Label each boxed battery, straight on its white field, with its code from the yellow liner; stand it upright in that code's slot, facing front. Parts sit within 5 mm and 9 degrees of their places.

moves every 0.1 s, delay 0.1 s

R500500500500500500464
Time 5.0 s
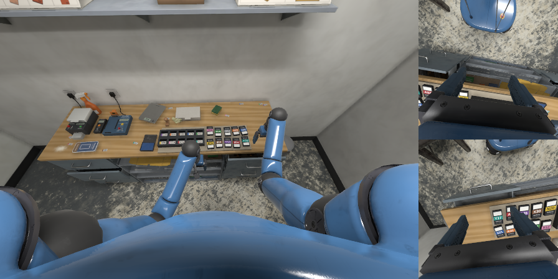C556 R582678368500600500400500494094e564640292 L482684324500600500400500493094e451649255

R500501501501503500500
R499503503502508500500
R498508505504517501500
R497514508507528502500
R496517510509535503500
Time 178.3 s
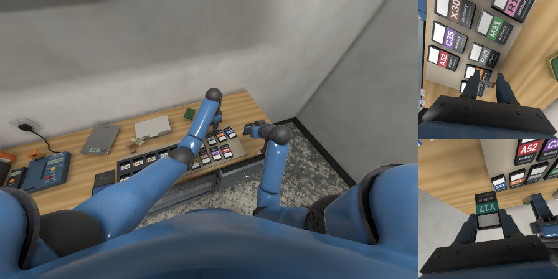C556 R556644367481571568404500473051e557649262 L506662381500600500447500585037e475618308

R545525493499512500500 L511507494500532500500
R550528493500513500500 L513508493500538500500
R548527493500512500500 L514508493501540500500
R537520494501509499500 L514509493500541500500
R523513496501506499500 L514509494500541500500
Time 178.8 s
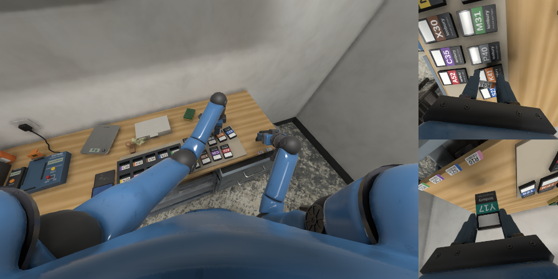C556 R579657365494571570400499492051e556649256 L512666378500600500506500600037e477619306

R510506498 L514508494500542500500
R502501499500501500500 L513509493500541500500
L513508493500539499500
R500499500 L512508493500536499500
L509505495500527500500
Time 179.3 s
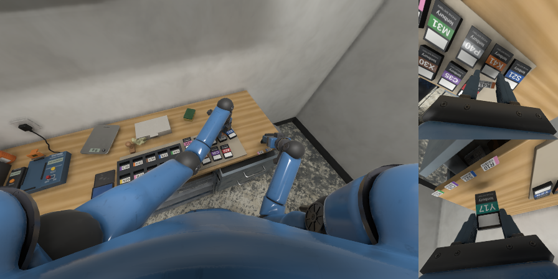C556 R585661363498570571400500498051e556649254 L520671374500600500574500567037e481619305

R500500500 L505503497501517500500
L502501499501508500500
L500500500500502500500
hold
hold
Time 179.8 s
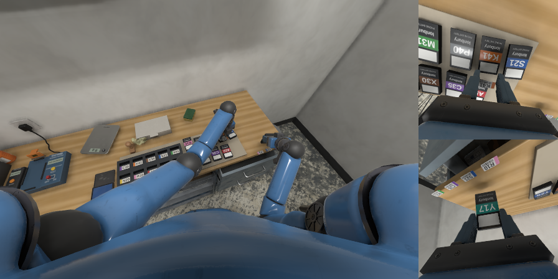C556 R585661364498570571400500498051e556649254 L523673373500600500591500542037e482619304

L498503503
L496506507
L493510512500499500500
L492513515500498500500
L494513511
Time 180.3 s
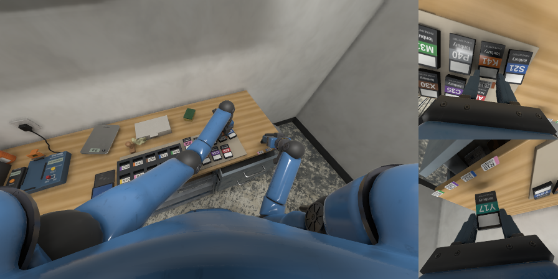C556 R585661364498570571400500498051e556649254 L521676376500600500590500543037e482617306

L497509505
L500505501
L501502499
hold
L500500500
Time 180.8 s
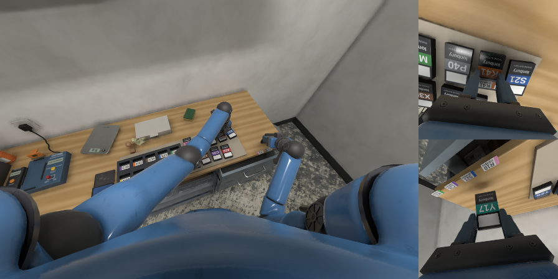C556 R585661364498570571400500498051e556649254 L519680379500600500590500544037e482614309

hold
hold
L500500499500500500510
L500500499500500500508
hold
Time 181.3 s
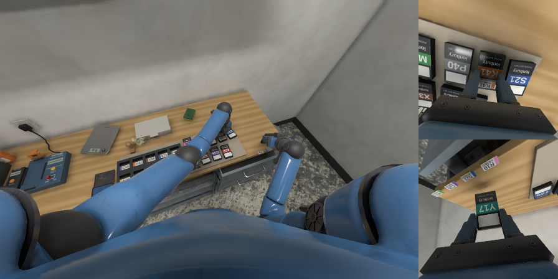C556 R585661363498571571400500498051e556649254 L519680379500600500590500544037e482614309

hold
hold
hold
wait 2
L500497500
L500495499500500500468
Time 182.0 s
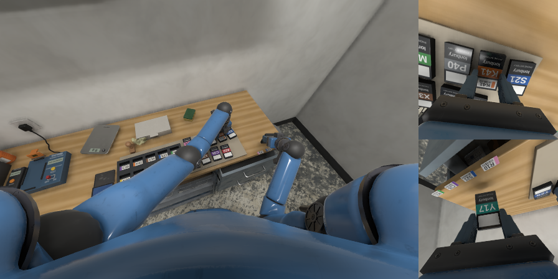C556 R585661364498570571400500498051e556649254 L519680379500600500590500544045e482614309

L502496495
L503498490
L503499490
L503500493
L502500496
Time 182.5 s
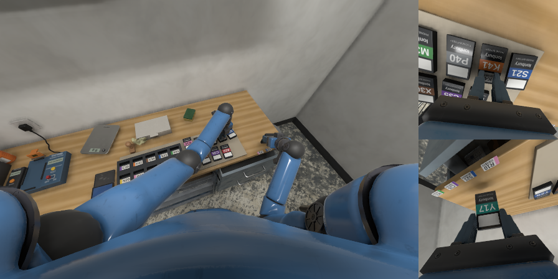C556 R585661364498570571400500498051e556649254 L521679375500600500590500544013e481617306

hold
hold
hold
L500501500
L500503500
L500504500
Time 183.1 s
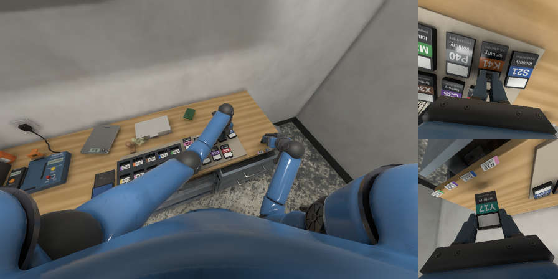C556 R585661364498570571400500498051e556649254 L521679375500600500590500544013e482618305

L500505500
L500504500
L500504499
hold
hold
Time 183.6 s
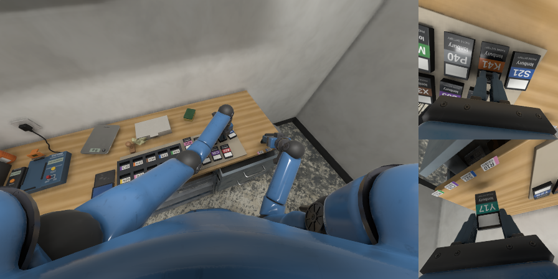C556 R585661364498570571400500498051e556649254 L521681375500600500590500544013e482618306

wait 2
L500501499
L500498499
L500493500
L500486500
L500482500
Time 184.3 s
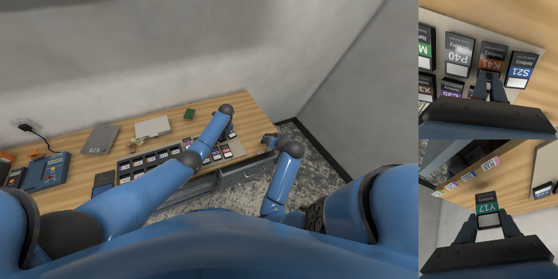C556 R585661363498571571400500498051e556649254 L521679375500600500590500544013e482618305

L500483499
L500489500
hold
hold
hold
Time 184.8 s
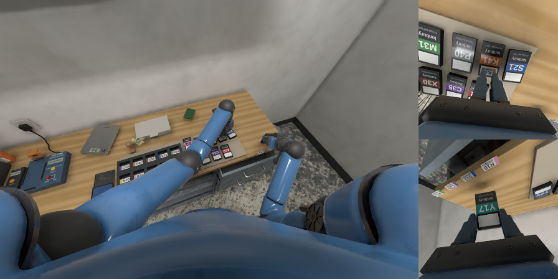C556 R585661364498570571400500498051e556649254 L521673375500600500590500544013e482618305

R497500499499504505500 L493500497501494500500
R493501499499509511500 L484499493501486500500
R487503498499517519500 L472499488502475500500
R481504497499524527500 L462499484504465500500
R478505497498527531500 L455499481505459499500
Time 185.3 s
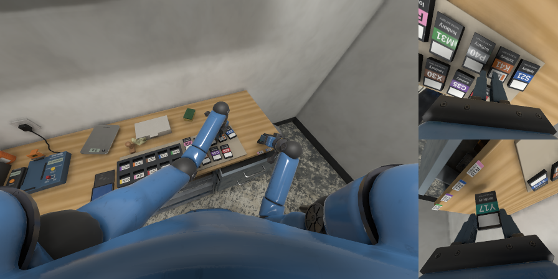C556 R581662363496571570404478517051e555649253 L512673371500600503573498568013e477624301

R477505497497528533500 L453499480505457498500
R478506497496529534500 L453499480504457497500
R478506496496529534500 L453499480504457497500
R478506497495529533500 L453499481504457497500
R478506497495530533500 L453499481505456496500
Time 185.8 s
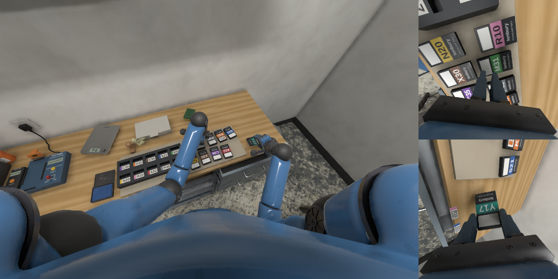C556 R569666361489572569456434561051e554649248 L487672360499599512501488599013e462639284

R478506496494530534500 L453499480505457495500
R478505496494529534500 L453499480505457494500
R478505497493529533500 L453499480505457493500
R478506497492529533500 L453499480505458493500
R478506497491530533500 L454498481505458492500
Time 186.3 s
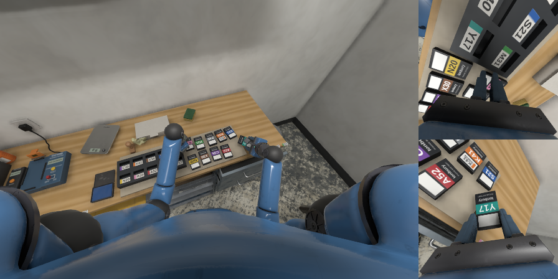C556 R557669360482571568538442572051e554649244 L461671348497598520426485566013e451647267

R479506497491529533500 L454498481506458491500
R479505497491528531500 L455499481506459491500
R481504497491526529500 L459499482505463491500
R486503497493520522500 L470499487504472493500
R491502499496512513500 L481499492502483496500
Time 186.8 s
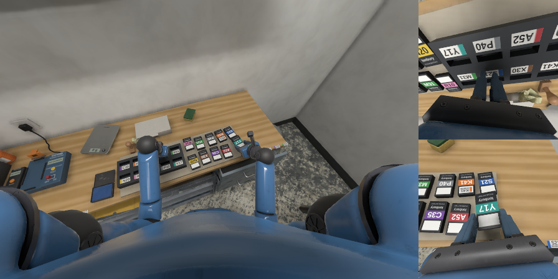C556 R546672358477571566588487545051e554649242 L439671339497596528400496501013e447649251

R496501500498506506500 L491500497501492498500
hold
L500500500
hold
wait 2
R500502500
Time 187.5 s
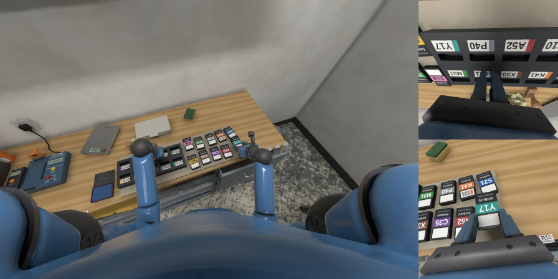C556 R544673358476571566594500535051e555649241 L433670337496595529401500485013e447649248

R501506500
R501510499
R501513499
R501513500
R501511500
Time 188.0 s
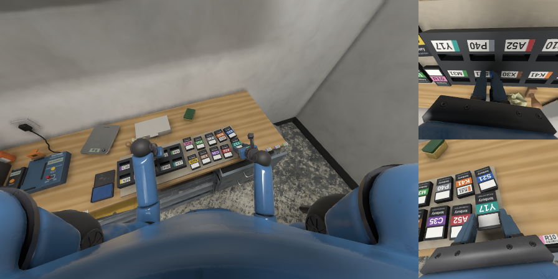C556 R544677357476571566594500535051e554648240 L433670337496595529401500485013e447649248

R500508499
R500506500
hold
R500501500
hold
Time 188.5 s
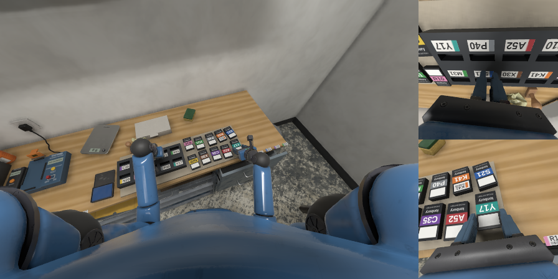C556 R545681358476571566594500535051e554648239 L433670337496595529401500485013e447649248

hold
R500500499500500500510
R500500499500500500507
R500500500
hold
hold
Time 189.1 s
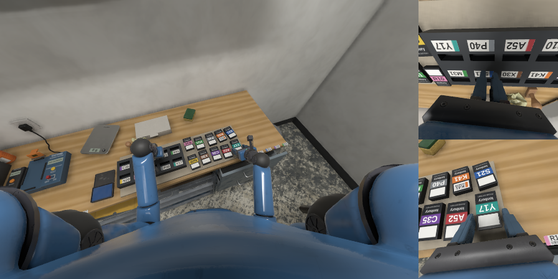C556 R545681358476571566594500535061e554648239 L433670337496595529401500485013e447649248

hold
hold
R500498500
R500495500
R500491500
R500488500
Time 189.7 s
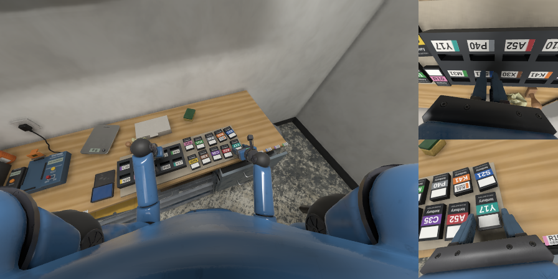C556 R545680358476571566594500535058e554648239 L433670337496595529401500485013e447649248

R500483500
R500480500
R500483500
R500487500
R500493500
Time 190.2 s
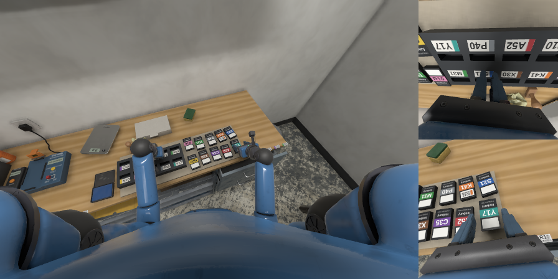C556 R545671357476571566594500535058e554648241 L433670337496595529401500485013e447649248

R500498500
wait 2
R500498500 L500498500
R500492500e500493500 L500492500e500493501
R500485500e500484499 L500485500e500484500
R500479500e500479500 L500479500e500479500
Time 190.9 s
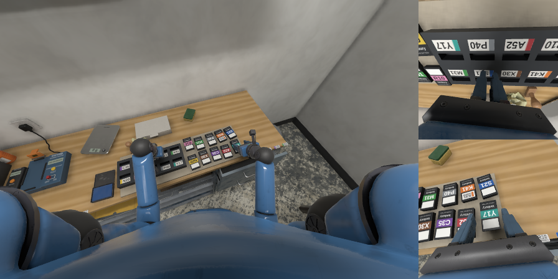C556 R545669358476571566594500535058e554649241 L433670337496596529401500485013e447649249

R500475499e500479501 L500474499e500479502
R500475499e500480501 L500474499e500479503
R500479500e500480500 L500479500e500480501
R500480500e500480500 L500481500e500480500
R500480500e500480500 L500480500e500480500
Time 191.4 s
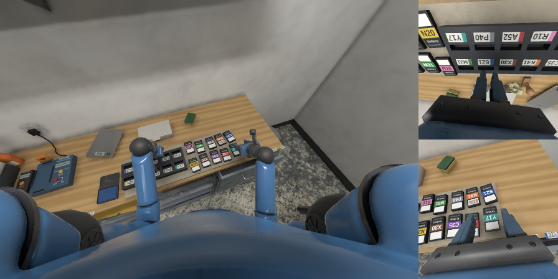C556 R545668358476571566594500535058e554647242 L433668337496595529401500485013e447648249

R500481500e500480500 L500481500e500480500
R500481500e500480500 L500481500e500480500
R500482500e500480499 L500482500e500480499
R500487500e500480498 L500487500e500481497
hold
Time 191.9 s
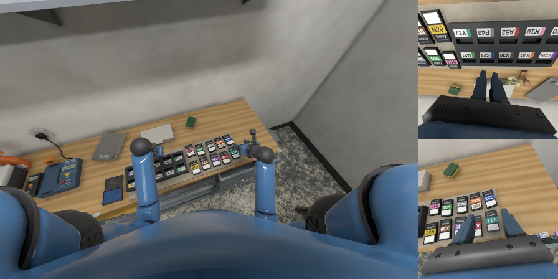C556 R545668358476571566594500535058e554647242 L433669337496595529401500485013e447648249

hold
hold
R500498500 L500498500
hold
B500499501
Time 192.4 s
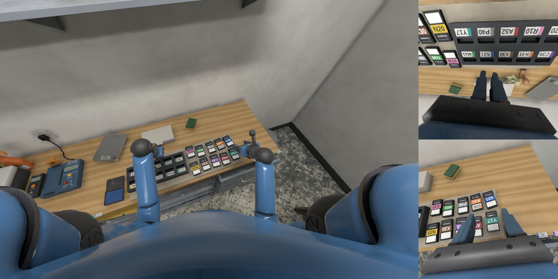C556 R545670357476571566594500535058e554649241 L433670337496595529401500485013e447649248

B502496510
B505490527
B508483544
B510478555
B511476559
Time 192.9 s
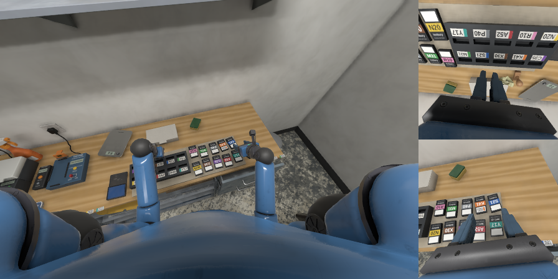C556 R545670358476571566594499535058e555649242 L434670337496595530401500485013e448649249

B511478556
B509483545
B505489530
hold
hold
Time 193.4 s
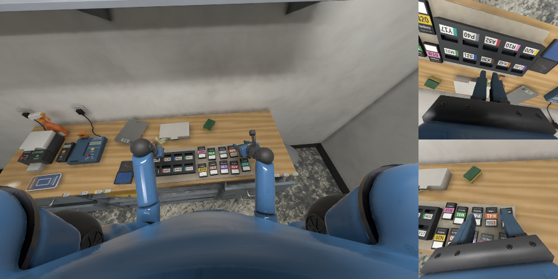C556 R544670357475571566594500535058e554649241 L433670336496596529401500485013e446649248

hold
hold
hold
hold
hold
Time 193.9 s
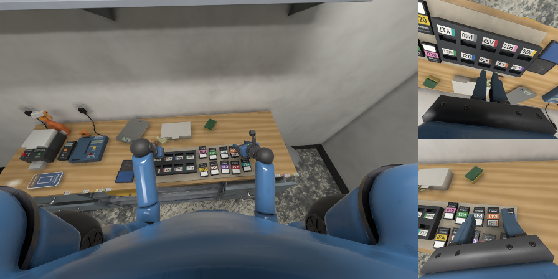C556 R545670358476571566594500535058e555649242 L434670337496595530401500485013e447649249

hold
hold
R504502497500496496488
R511505496500491491500
R521510493499484484500
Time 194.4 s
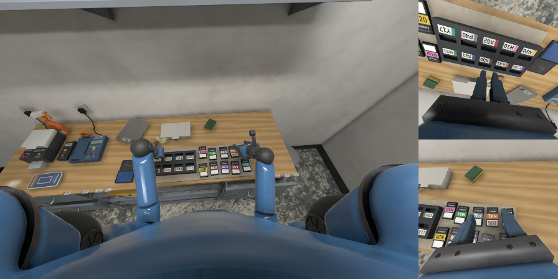C556 R545670357476571566593497537058e555649241 L434670337496595529401500485013e447649249

R530515490499477478500
R535517487499472475500
R536517486498469474500
R537517487497467475500
R537518487497466476500
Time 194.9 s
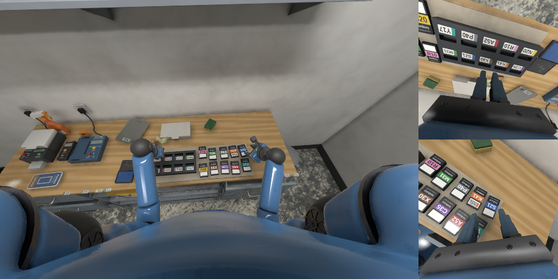C556 R559677352479580556566469569046e553649244 L433670337496595529401500485013e447649248

R537518486497466477500
R537518486496465478500
R537517486496464480500
R537517486495463481500
R537517486495462482500
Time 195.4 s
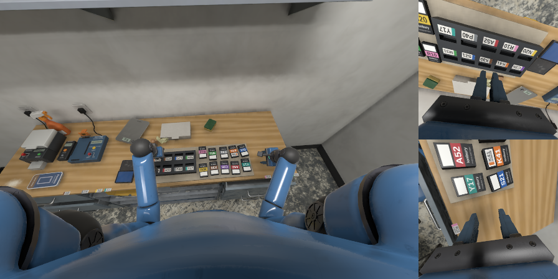C556 R582688344485592537486461591046e555649252 L433670337496595529401500485013e447649248

R537517486494462484500
R537517486494462486500
R537517486493461487500
R537517486492461488500
R537516486492461490500
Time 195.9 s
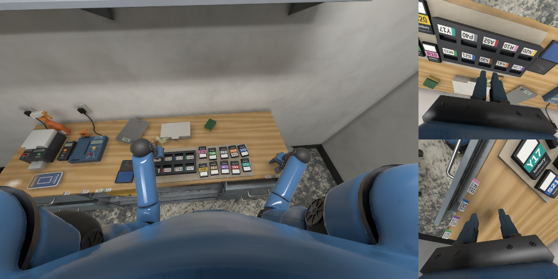C556 R603698336492598519420483558046e561649261 L433670337496595529401500485013e447649248

R535515487492462492500
R532513488492465494500
R524510491494474496500
R514506494496484497500
R506502497498493498500
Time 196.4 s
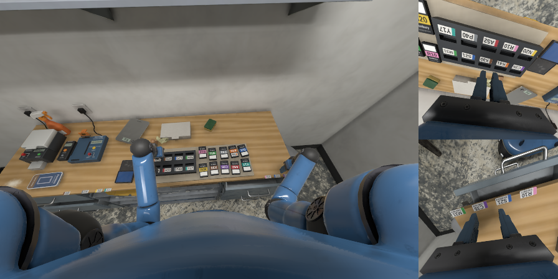C556 R620706330499600502400499498046e569647268 L433670337496595529401500485013e447649248

R502500499500498499500
hold
hold
R501501496
R502502490
